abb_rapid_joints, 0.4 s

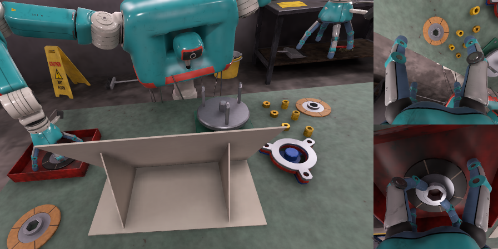R joints 62 112 -94 120 93 -52 0, 275 -531 11, 0 0 -100, 94 33 0, 37, tips 0 -28 111, 76 0 121, 0 22 111, -78 0 121. L joints 109 94 -93 118 -68 89 10, 374 376 226, -1 0 -100, 84 -54 0, 126, tips 0 72 123, 72 0 124, 0 -72 123, -73 0 123. Torso joints 402. Base. Camera 854 -246 490, -74 21 -64, 34 94 -9
T_ROB_R: MoveAbsJ [61.9,112.4,-93.9,119.9,93.0,-52.4,-0.5], vmax, fine, tool0;
T_ROB_R: g_MoveTo 36.7;
T_ROB_R: Set_thumb [0.0,-28.1,111.1];
T_ROB_R: Set_index [76.1,0.0,121.1];
T_ROB_R: Set_middle [0.0,22.0,110.8];
T_ROB_R: Set_ring [-77.7,0.0,121.0];
T_ROB_L: MoveAbsJ [108.7,94.5,-92.9,117.6,-67.6,88.7,10.1], vmax, fine, tool0;
T_ROB_L: g_MoveTo 126.1;
T_ROB_L: Set_thumb [0.0,72.2,123.0];
T_ROB_L: Set_index [72.2,0.0,123.7];
T_ROB_L: Set_middle [0.0,-72.4,122.9];
T_ROB_L: Set_ring [-73.0,0.0,123.4];
Set_torso [402.1];
Set_base [0.0,0.0,0.0];

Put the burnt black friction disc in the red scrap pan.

T_ROB_R: MoveAbsJ [61.6,111.9,-94.2,119.4,93.2,-52.1,-0.7], vmax, fine, tool0;
T_ROB_R: g_MoveTo 35.9;
T_ROB_R: Set_thumb [0.0,-29.2,111.1];
T_ROB_R: Set_index [75.3,0.0,121.5];
T_ROB_R: Set_middle [0.0,23.0,110.9];
T_ROB_R: Set_ring [-76.2,0.0,121.8];
T_ROB_L: MoveAbsJ [108.7,94.3,-92.9,117.5,-67.6,88.8,10.2], vmax, fine, tool0;
T_ROB_L: Set_thumb [0.0,72.0,123.5];
T_ROB_L: Set_index [71.7,0.0,124.5];
T_ROB_L: Set_middle [0.0,-72.5,122.9];
T_ROB_L: Set_ring [-72.9,0.0,123.5];
